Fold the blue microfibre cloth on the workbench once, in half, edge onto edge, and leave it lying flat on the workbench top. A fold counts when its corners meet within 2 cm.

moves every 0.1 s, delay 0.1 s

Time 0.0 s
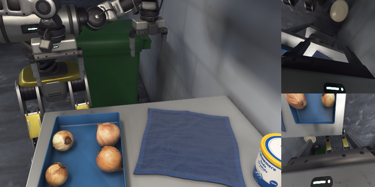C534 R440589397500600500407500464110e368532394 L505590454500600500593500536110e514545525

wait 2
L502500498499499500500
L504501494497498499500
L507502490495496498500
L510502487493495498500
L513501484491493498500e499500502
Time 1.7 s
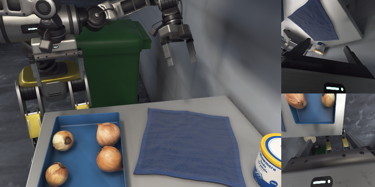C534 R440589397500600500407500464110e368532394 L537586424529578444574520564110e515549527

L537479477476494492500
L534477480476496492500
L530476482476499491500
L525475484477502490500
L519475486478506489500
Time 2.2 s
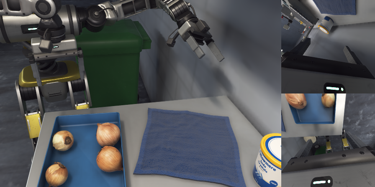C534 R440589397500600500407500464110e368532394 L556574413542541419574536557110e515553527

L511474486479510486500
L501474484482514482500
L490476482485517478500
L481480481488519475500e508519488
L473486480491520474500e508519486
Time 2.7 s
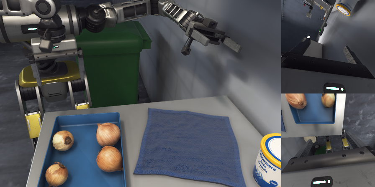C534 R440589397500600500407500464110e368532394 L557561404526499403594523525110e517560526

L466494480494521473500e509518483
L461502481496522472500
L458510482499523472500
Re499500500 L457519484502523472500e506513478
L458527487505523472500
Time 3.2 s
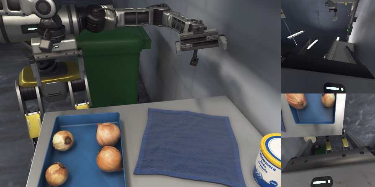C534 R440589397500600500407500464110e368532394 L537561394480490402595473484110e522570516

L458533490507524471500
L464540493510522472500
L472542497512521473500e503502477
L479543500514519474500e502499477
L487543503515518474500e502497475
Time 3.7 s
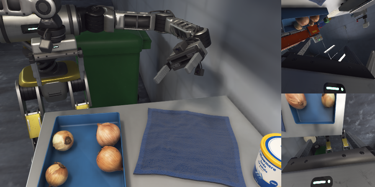C534 R440589397500600500407500464110e368532394 L518581390446526420555440443110e524574503

L494542506516516475500e501496477
L502537509517514476500e500494479
L508532511517512477500
L513527511517510477500
L518522512517508478500
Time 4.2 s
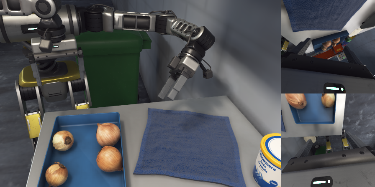C534 R440589397500600500407500464110e368532394 L518601394450571451509448415110e524571491

L521516513517506480500
L522511513516504482500
L522506513515503483500
L521501512513502484500
L519498511512501486500
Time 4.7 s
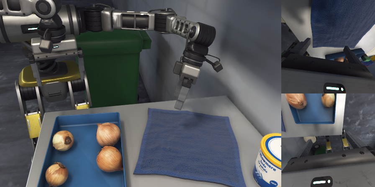C534 R440589397500600500407500464110e368532394 L529608401476595480487477404110e523567481

L517497510510500487500
L516496509509499489500
L513495507507499492500
L509495505506500494500
L506496504504500495500
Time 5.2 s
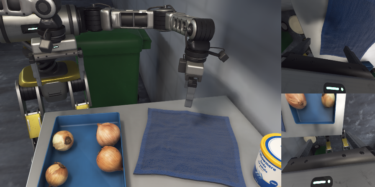C534 R440589397500600500407500464110e368532394 L538606406496600497484496401110e522563477

L504498502502500497500
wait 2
L500500500
hold
L500501501500500500460
L501508501500500500460
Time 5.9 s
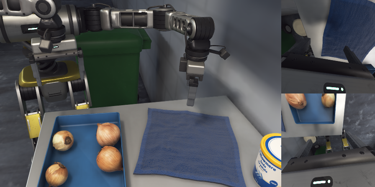C534 R440589397500600500407500464110e368532394 L539605407500600500484500401110e522563476

L502517502500499500460
L503525503500499500460
L503528503500500500460
L503528504
L502526503
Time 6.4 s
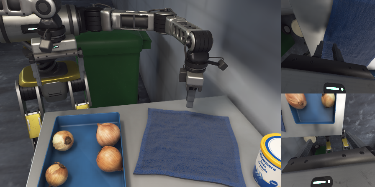C534 R440589397500600500407500464110e368532394 L541616408500600500485500401030e522566477

L501523502
L501519501
L501514500
L500509500
hold
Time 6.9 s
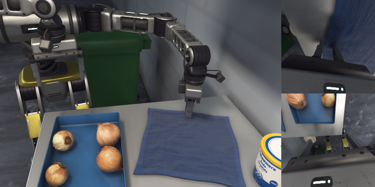C534 R440589397500600500407500464110e368532394 L541627409500600500485500401030e523570479

L500501500
hold
hold
L500502500
L500504500
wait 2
L500502500500500500490
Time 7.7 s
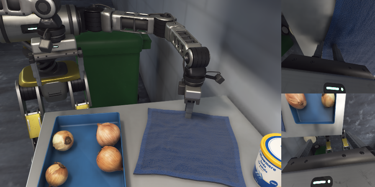C534 R440589397500600500407500464110e368532394 L541627409500600500485500401030e523571479

L499501500500500500490
L500501501501500500490
L500501501501500500490
L500501500500500500495
L500501500500500500495
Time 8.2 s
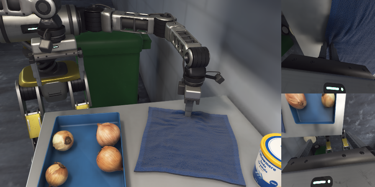C534 R440589397500600500407500464110e368532394 L541627409500600500485500401010e523571479

hold
L501501500
hold
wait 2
L500494497
L499487493
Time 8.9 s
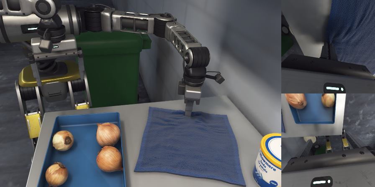C534 R440589397500600500407500464110e368532394 L541627409500600500485500401004e523571479

L498484487
L497486482
L496490475
L495494470
L495497467500500499500
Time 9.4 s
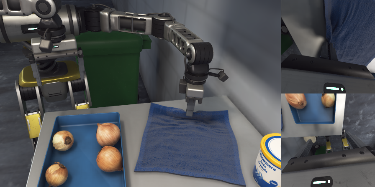C534 R440589397500600500407500464110e368532394 L540621401500600500485500401004e520568470

L495499465499500498500
L495500463498500498500
L494500462497500497500
L494500462494500493500
L495499463491500489500
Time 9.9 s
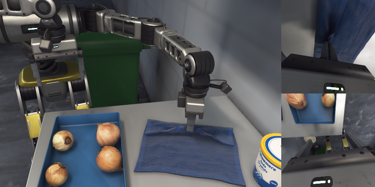C534 R440589397500600500407500464110e368532394 L537620379504600496485497401004e509568450

L495498464489500486500
L495496465488500485500
L495493468488500485500
L496489471488500486500
L496489474489500488500
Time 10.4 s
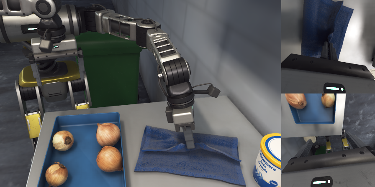C534 R440589397500600500407500464110e368532394 L534617361529593477482482403004e505567444

L497491479492500491500
L498495487496500495500
L500498496498500498500
hold
hold
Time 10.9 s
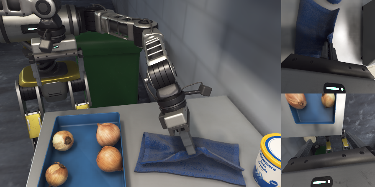C534 R440589397500600500407500464110e368532394 L533614353540586468479474406004e503567442

hold
L499500499
L497501493499500499500
L494503488498500498500
L494511487497500497500
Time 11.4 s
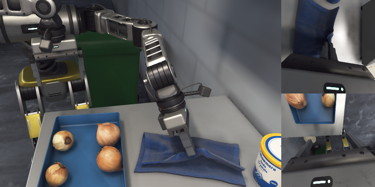C534 R440589397500600500407500464110e368532394 L532614351541585467479474406004e502567442

L497519489497500496500
L498520492497500496500
L499516495497500497522
L499508498
L500502499
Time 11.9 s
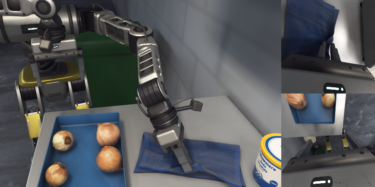C534 R440589397500600500407500464110e368532394 L531623347546581463477470407026e499571439

hold
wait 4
L500495499
L499488499500500500540
L496475503500500500540
L493465508501500500540e509479510
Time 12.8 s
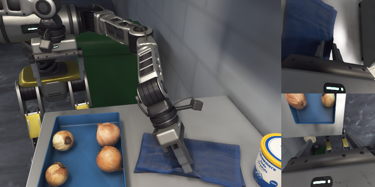C534 R440589397500600500407500464110e368532394 L530620346546581463477470407038e499571438

L492461516503500503514e511475512
L491462523505500507500
L491465531509500512500
L489467538513500516500
L489472543517500519500
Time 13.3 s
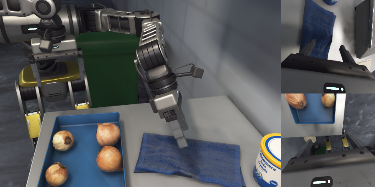C534 R440589397500600500407500464110e368532394 L526601356537587469480475405080e505559445

L490477545518500521500
L492484542517500521500
L493490536515500518500
L496495521509500511500
L498498507
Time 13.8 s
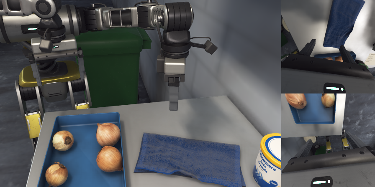C534 R440589397500600500407500464110e368532394 L521590377507600494485496401080e506553449

hold
hold
L503504495498502498460
L506508490496505495460
L508510487494507492464
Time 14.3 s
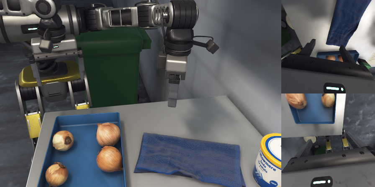C534 R440589397500600500407500464110e368532394 L521589379501600498484499401071e506553449

L510510485492507491500
L511512484491508490500
L512514482492509488500
L512515480492510487500
L512515479491510486500
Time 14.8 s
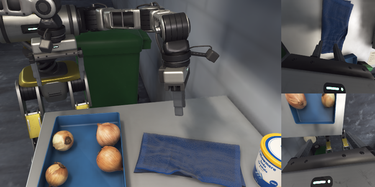C534 R440589397500600500407500464110e368532394 L526596371518597484468490406035e508556450

L514515479491510485500
L514515478491510485500
L513515478492510485500
L513515479493509484500
L512514480493508484500
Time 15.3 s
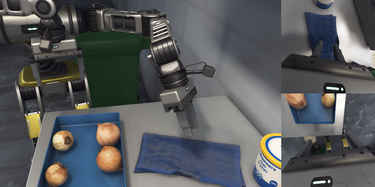C534 R440589397500600500407500464110e368532394 L533603360537586466450487415035e510562451

L511514480494508485500
L511513482495507486500
L510511484495506487500
L508509487496505489500
L506507490497504491500
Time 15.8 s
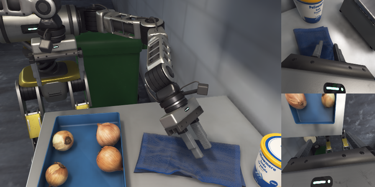C534 R440589397500600500407500464110e368532394 L540612349554568449434496425035e508567449

L503504494
L502501498
hold
hold
L504506495499500499495
